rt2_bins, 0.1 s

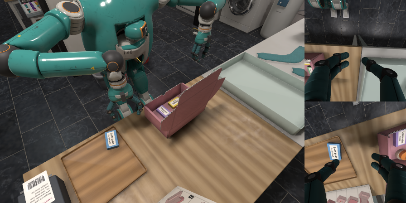R 439 -231 923, 15 -2 -99, 22 98 1, 77, tips 0 -48 146, 12 47 147, -12 47 146. L 352 277 935, 6 0 -100, 0 100 0, 29, tips 0 24 146, 12 -23 147, -12 -23 147. Base. Camera 850 -384 1480, -54 37 -75, 58 81 -2

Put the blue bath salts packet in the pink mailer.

0 128 110 124 128 127 124 98 128 128 128 128 128 128 128 128 128 128 128 128 128 128 128 196 128 128 128 128 128 128 128 128 128 128 128 128
